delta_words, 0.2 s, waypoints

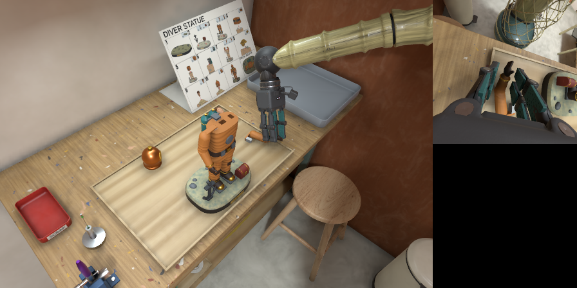R 208 672 684, 15 84 -51, -74 -25 -63, 34. Base. Camera 725, 2 73 69, 100 -3 0

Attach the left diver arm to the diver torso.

R down 1 close 32
